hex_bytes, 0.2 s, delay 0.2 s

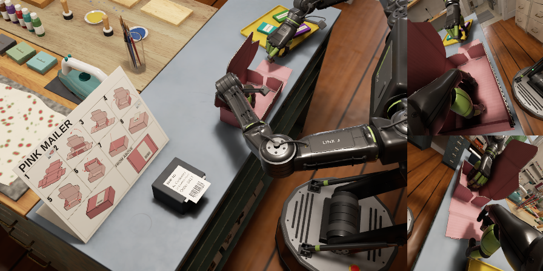R 268 1060 1176, -9 99 -8, -74 -12 -66, 28, tips 16 17 107, 16 77 107, 6 43 74, -10 41 66, -22 39 60. L 147 1074 937, 18 98 -12, -30 -6 -95, 45, tips 15 -17 125, 21 -77 126, 4 -76 125, -12 -78 122, -28 -80 109. Base. Camera 1955, -1 79 61, 100 1 0

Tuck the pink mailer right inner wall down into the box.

7F07FD8A3800800800B5A8008008008008008008008008008008008008008008008008008008008008007D6800800800800800800800800800800800800800800800800800800
